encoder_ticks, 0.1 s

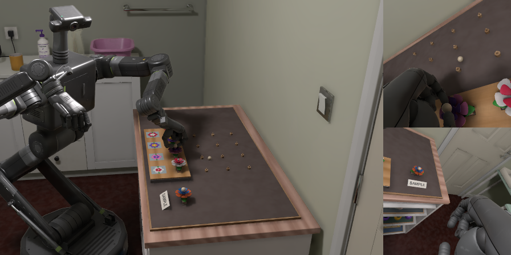R joints 136 81 -91 123 -90 90 -138, 400 -342 260, 0 0 -100, 100 0 0, 14, tips 17 27 106, 18 67 108, 6 43 74, -10 40 66, -21 39 60. L joints 107 6 -104 80 -109 101 -54, 558 36 67, 0 0 -100, -59 -81 0, 6, tips 17 -31 106, 18 -60 109, 6 -45 62, -10 -43 56, -22 -42 51. Torso joints 205. Base. Camera 1296 -1310 893, -40 81 -43, 89 45 2
3594,2968,1014,3446,1029,3073,479,14,17,27,106,18,67,108,6,43,74,-10,40,66,-21,39,60,3263,2119,869,2962,813,3201,1428,6,17,-31,106,18,-60,109,6,-45,62,-10,-43,56,-22,-42,51,205,0,0,2048

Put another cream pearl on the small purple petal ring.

3594,2968,1014,3446,1029,3073,479,14,17,27,106,18,67,108,6,43,74,-10,41,66,-21,39,60,3268,2119,872,2962,817,3205,1426,10,17,-29,106,18,-63,109,6,-44,63,-11,-44,55,-22,-41,51,205,0,0,2048
